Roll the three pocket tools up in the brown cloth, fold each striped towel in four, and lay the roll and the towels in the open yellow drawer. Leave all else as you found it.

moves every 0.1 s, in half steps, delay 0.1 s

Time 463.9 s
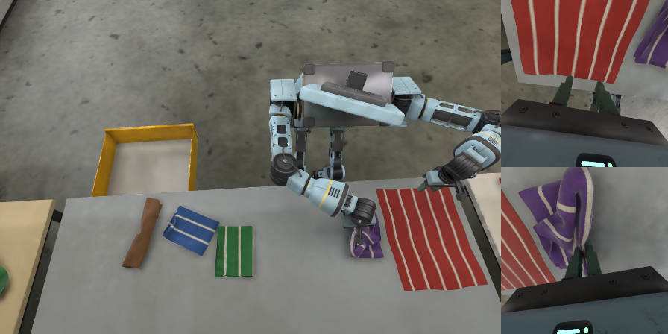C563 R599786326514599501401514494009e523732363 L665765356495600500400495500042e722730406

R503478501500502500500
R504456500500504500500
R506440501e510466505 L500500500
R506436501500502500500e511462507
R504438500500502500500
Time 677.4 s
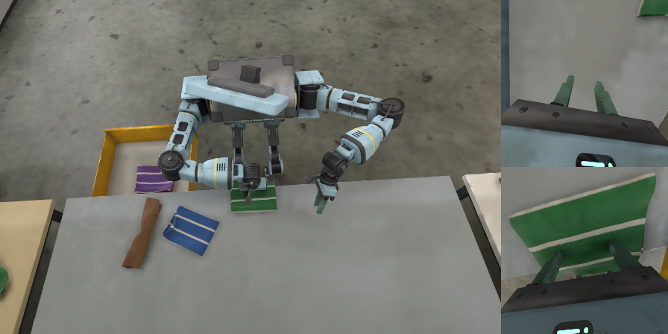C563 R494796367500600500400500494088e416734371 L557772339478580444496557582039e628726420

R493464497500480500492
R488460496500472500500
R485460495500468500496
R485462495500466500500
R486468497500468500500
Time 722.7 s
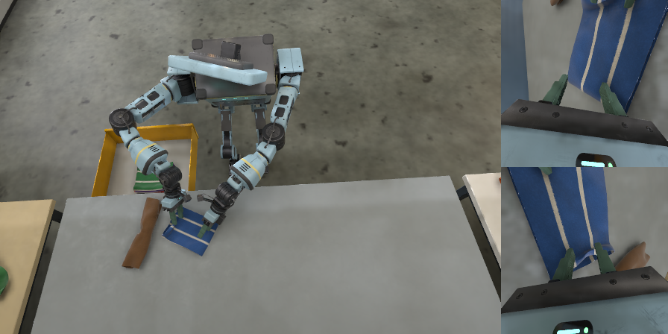C563 R413794332501579439469442425038e358733420 L438790318448564443526575561060e514749410

hold
hold
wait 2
R500502500500500500503
R502502499500500500503
R503504501 L503504501
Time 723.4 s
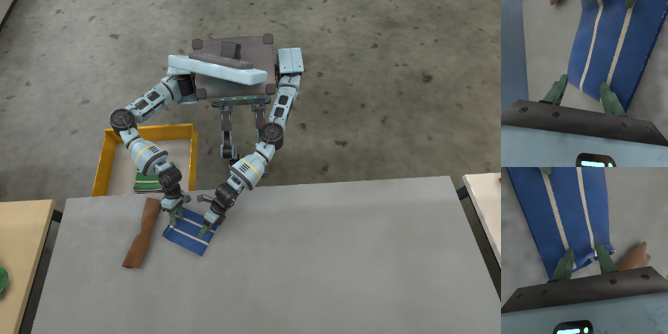C563 R413794332501579439469442425041e358733419 L438791318448564443526575561060e514749410

R507506503500498500500 L507504503500498500500
R515504505500494500500 L516502507500494500500
R524504508500492500500 L526502512500492500500
R534504512502492499500 L536504515500492500500e561470488
R540504515502492499500 L544504522500490500500e565468487
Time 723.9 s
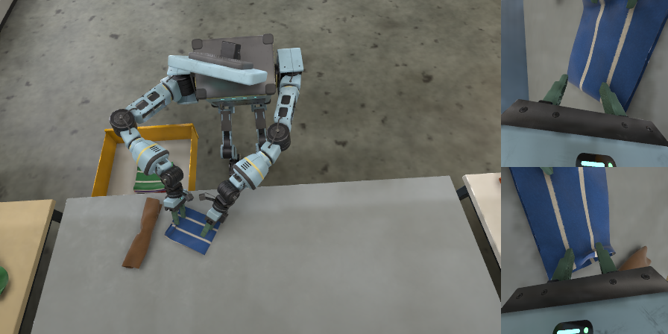C563 R417794334504579439472442424041e359733419 L443791320451563440522576561060e524746408

R546504516500490500500 L552504526502490499500e571468493
R550504516500490500500 L557504530502492499500e573474496
R552504519500490500500 L558504532502492499500
R553504521500492500500 L556504533500492500500
R550504520502492499500 L553504533500490500500
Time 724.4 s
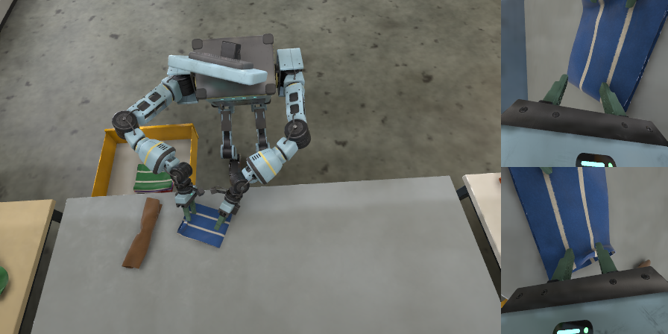C563 R430794339509578439479441422041e362733416 L457791328456563436517576563060e543739407

R548504520502490499500e518494487 L551504532502490499500
R543504520500490500500 L548504531502490499500
R542504521500490500500 L545504531502490499500
R541504519502490499500 L542504530502490499500e545492512
R541504519502490499500 L541504531502490499500e543492513
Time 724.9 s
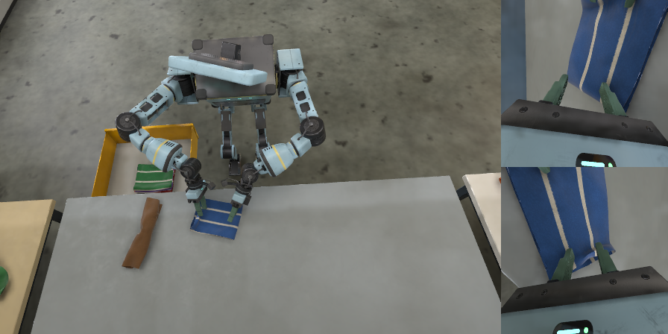C563 R441794345515579440486442420041e366732414 L470791337462563433511575565060e557738409

R540502522500490500500 L542504533500490500500e541494512
R540502522500490500500 L540504534500490500500e542496514
R538502523500490500500 L540504534502490499500e539502513
R538502523500490500500 L538504535502490499500e534502512
R537502524502490499500 L538504538502490499500
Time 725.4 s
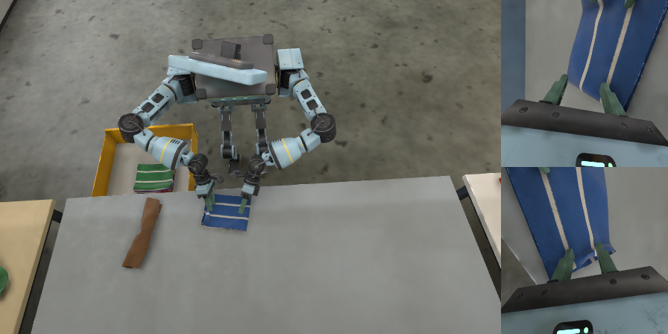C563 R451794351520579441493441419041e370731411 L480791346468563429505576565060e567737413

R538502526502490499500 L538504538502490499500
R536502527500490500500 L536504539502490499500
R534502528500490500500 L534504540500490500500
R532502532500490500500 L532504544500490500500
R530502533500492500500 L530504545502492499500
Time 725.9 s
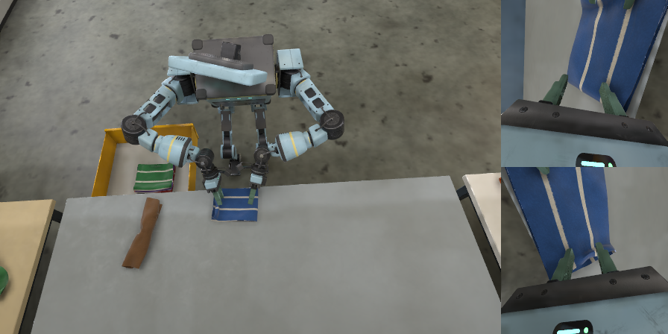C563 R460794359525579444501442419041e373731410 L490791357475563427499576565060e576738417

R527502532500492500500 L527504542502492499500
R520502525502494499500e511494495 L520502532502494499500
R510502512
R504502502500498500500
hold
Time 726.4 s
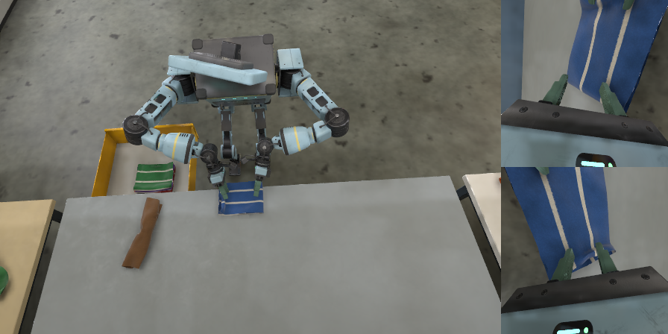C563 R464794364528579445504442419041e375731409 L494791363478564426497575566060e580738419

hold
hold
R499502503 L500502504
R499502506 L501502509
R500502507 L499502510
R500502507 L499502510
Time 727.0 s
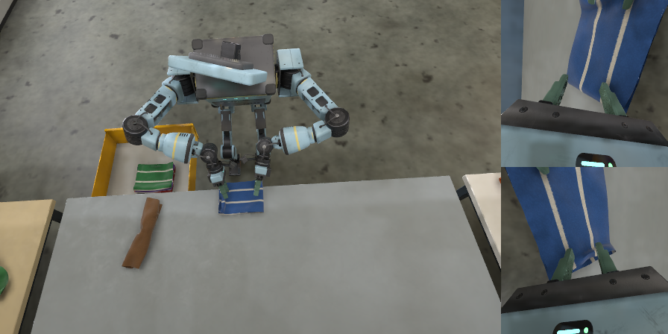C563 R464794365528579445505442419041e375731409 L494791365478564426497575566060e580738419

R499502506
R498502501
hold
hold
hold
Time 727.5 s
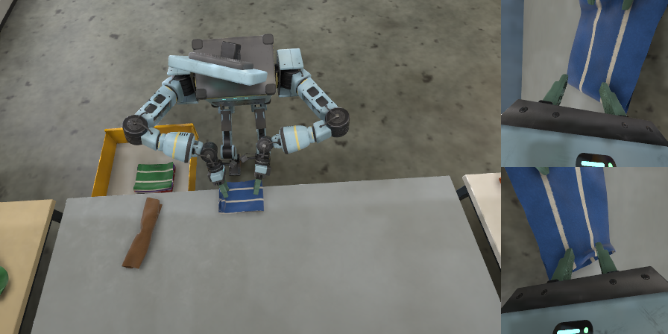C563 R464794366528579445505442419041e374731409 L494791365478564426497575566060e580738419

hold
hold
hold
hold
hold
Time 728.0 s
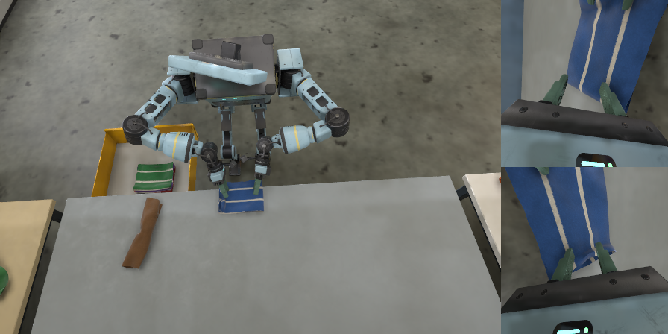C563 R464794366528579445505442419041e374731409 L494791365478564426497575566060e580738419

R498492501 L500492500
R498482501 L501482502e501482502
R498474501 L500474504
R499472506499500498508 L500474507500498500503
R496472512490500499500 L500478514
